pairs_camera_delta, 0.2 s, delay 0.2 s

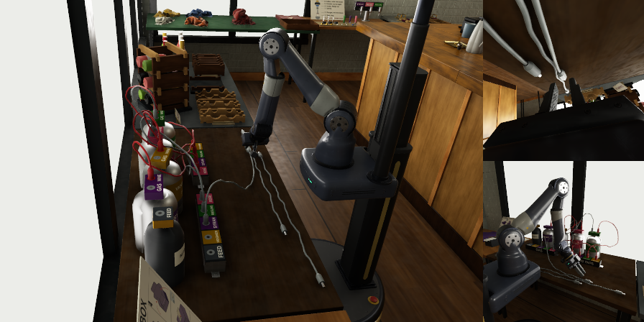R 39 -70 1831, -20 27 94, -97 6 -22, 25. Base. Camera 891, 6 -87 -49

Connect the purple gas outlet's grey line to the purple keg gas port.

position x=-10 y=+8 z=+40 rotation rx=+0.0 ry=-0.1 rz=+0.0 | base forward=+0 left=+0 turn_left=+0.0
